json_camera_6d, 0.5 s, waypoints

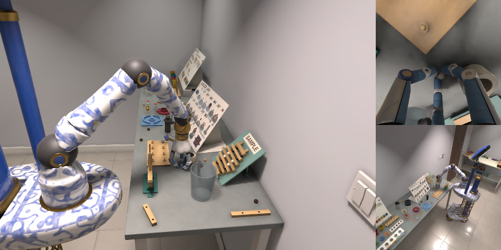R -35 190 1149, -5 89 45, 92 -13 36, 15, tips 0 -14 145, 14 6 145, -15 7 145. Base. Camera 701, 5 -89 -45
{"arm": {"position": [-0.035, 0.190, 1.149], "rotation": [-0.377, -0.431, 0.820, 0.925, -0.125, 0.359], "gripper": 0.015, "thumb": [0.000, -0.014, 0.145], "index": [0.014, 0.006, 0.145], "middle": [-0.015, 0.007, 0.145]}, "base": [0.000, 0.000, 0.000]}

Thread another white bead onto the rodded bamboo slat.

{"arm": {"position": [-0.035, 0.183, 1.144], "rotation": [-0.378, -0.431, 0.819, 0.924, -0.126, 0.360], "gripper": 0.019, "thumb": [0.000, -0.017, 0.147], "index": [0.015, 0.010, 0.147], "middle": [-0.015, 0.009, 0.147]}, "base": [0.000, 0.000, 0.000]}
